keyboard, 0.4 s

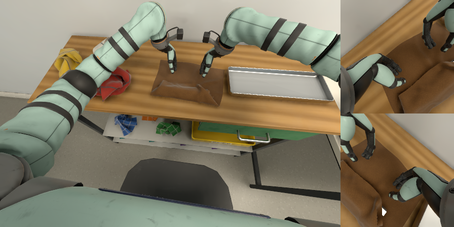R 125 419 381, -28 84 -47, 1 49 87, 18, tips 12 24 104, 18 55 105, 4 54 105. L 3 418 402, 17 84 -52, -20 -49 -85, 18, tips 13 -25 104, 18 -55 105, 4 -54 105. Base. Head 8 55. Camera 1313, -2 90 43, 100 2 0

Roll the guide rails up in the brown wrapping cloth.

R> d19 r6 w8 i12 q12 l3 z6 thumb 0 -1 0 index 0 1 0 middle 0 1 0 L> a9 r6 w16 i12 e11 z6 middle 0 -1 0
